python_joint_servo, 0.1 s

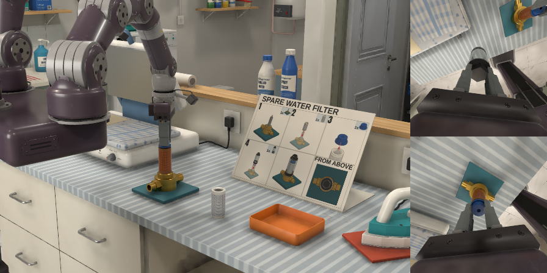R joints -32 52 21 68 0 40 -102, 477 67 169, 0 0 -100, -72 -70 0, 28. L joints 19 9 24 104 0 42 133, 394 304 335, 0 0 -100, -46 -89 0, 32. Torso joints 922. Base. Camera -488 -1241 641, 63 73 -27, 76 -65 0
right.servo_j([-0.556, 0.899, 0.361, 1.186, -0.007, 0.694, -1.778])
right.gripper.move(0.028)
left.servo_j([0.339, 0.162, 0.417, 1.824, 0.008, 0.735, 2.319])
left.gripper.move(0.032)
torso.move(0.922)
base.move(0.000, 0.000, 0.000)

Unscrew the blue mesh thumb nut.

right.servo_j([-0.561, 0.890, 0.368, 1.194, -0.003, 0.683, -2.238])
right.gripper.move(0.000)
left.servo_j([0.341, 0.158, 0.417, 1.827, 0.009, 0.735, 2.316])
left.gripper.move(0.000)
